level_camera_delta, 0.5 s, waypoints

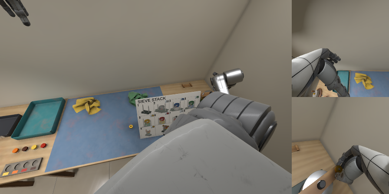R 546 596 532, -1 100 1, 79 0 62, 21, tips 16 32 134, 25 69 135, 7 69 136, -11 63 131. L -397 114 427, 0 100 0, 69 0 -73, 104, tips 9 10 133, 25 -112 135, 6 -113 135, -11 -113 131. Base. Head -43 52. Camera 783, 0 79 62, 100 0 0

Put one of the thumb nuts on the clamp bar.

R500500500499566500502t500499500i500501500m500500501r500500500 L500500500 B500500500
